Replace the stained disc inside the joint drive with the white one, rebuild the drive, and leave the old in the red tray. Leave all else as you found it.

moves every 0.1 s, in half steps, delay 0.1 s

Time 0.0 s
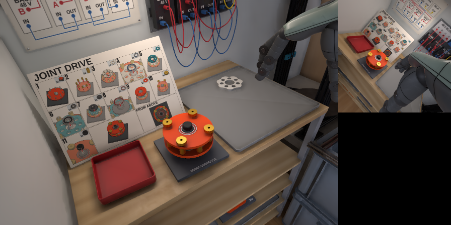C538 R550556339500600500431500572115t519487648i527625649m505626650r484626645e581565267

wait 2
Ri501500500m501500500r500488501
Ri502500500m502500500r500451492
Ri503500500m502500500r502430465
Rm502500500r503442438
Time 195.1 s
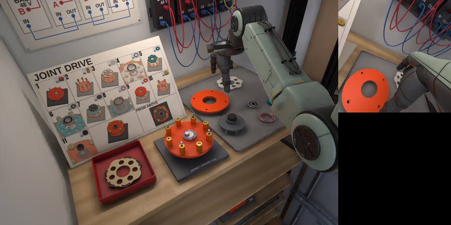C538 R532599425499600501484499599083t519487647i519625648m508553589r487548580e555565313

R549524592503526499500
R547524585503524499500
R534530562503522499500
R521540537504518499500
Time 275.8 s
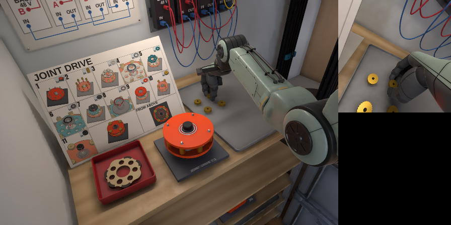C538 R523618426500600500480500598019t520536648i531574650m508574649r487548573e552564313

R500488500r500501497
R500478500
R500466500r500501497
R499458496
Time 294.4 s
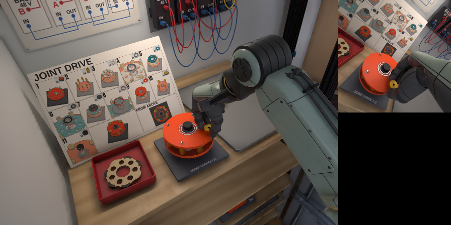C538 R511596356500600500460500592023t520533649i531573650m508576650r487549580e565577262

Rt505545480i497480491m499477489r500500496
Rt504539484i497482493m499480491
R500498500500504500500t503533487i497485494m499482492r500500497
R499498502500520500500t503537484i496483493m499480490r500500497
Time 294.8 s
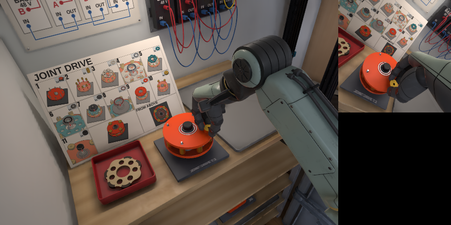C538 R511596355500600500460500592016t521537648i532571649m508574650r487549576e565577262

R499500502500538500500t502533487i497485494m500482492r500500497
R501500503500546500500t504535485i496484494m500481491r500500497
R502500501500548500500t506540482i496483493m499478489r500501497
R502500501501548498500t509544479i496481492m499476488r500501497
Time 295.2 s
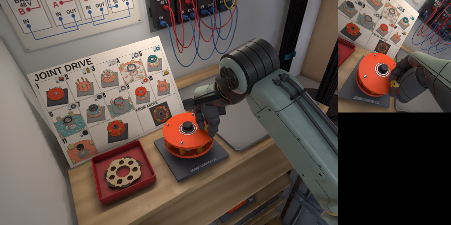C538 R510596355499600500483500599016t517537648i532570649m507575650r487549572e565577263

R504500501499548497500t511545478i496480491m500474487r500501497
R504500501498548499500t512545478r500501497
R504498501498550499500
R504500501498550499500
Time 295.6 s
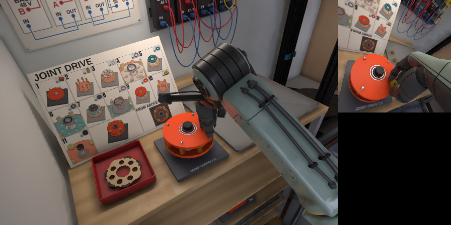C538 R510596355500600500519500598015t514538648i533569649m506575650r487550568e561577268

R502498501500544500500
R502498501500528500500t516545478i494479491r500501500
hold
Rt519545478
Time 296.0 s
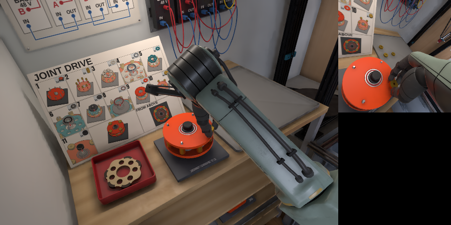C538 R510596356500600501547500588013t511539647i533569649m506573650r487551567e556576272

hold
R500500500500500500500t520545477i494479490
hold
hold
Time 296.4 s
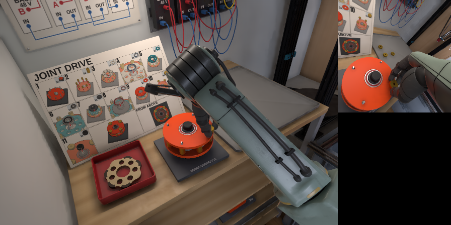C538 R510596356500600501547499588014t511539647i532570649m506573650r487552568e556576272

Rt520546477i496477490
Rt518540482i497480491m501478489
Rt508518495i498491497m501491496
Rt499500500i499500500m499500500
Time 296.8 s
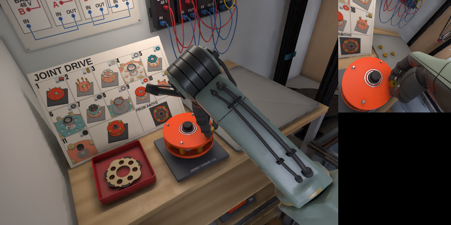C538 R511596355500600501547499588015t513538648i532571649m507573650r487552568e556576272

Rt499500500i499501500m499500500
R500500500t500500499i499501500m499501500
Rt501500500
Rt501499500i499502500m500502500
Rt502494500i499506500m501506500r500499502
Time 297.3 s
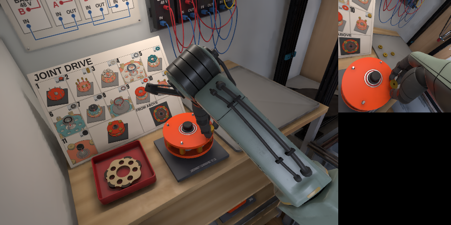C538 R511596356500600501547500588020t512536648i531574650m505575650r487552568e556576273

Rt506491500i499511499m501511499r500498506
Rt507491501i499511500m502511500r500499506
Rt505496501i500505500m502505500r500499507
Rm502500501r500499506
